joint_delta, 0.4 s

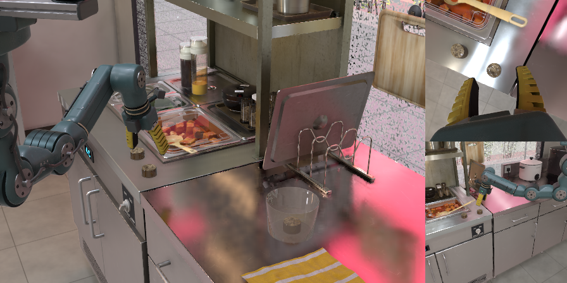R joints -87 10 61 41 -2 -94 7, 93 535 90, 5 30 -95, 99 -17 0, 74. Torso joints 299. Base. Camera 621 -762 753, -24 88 -42, 97 25 -1

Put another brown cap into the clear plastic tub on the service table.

R492506471488500539509499 B500500500
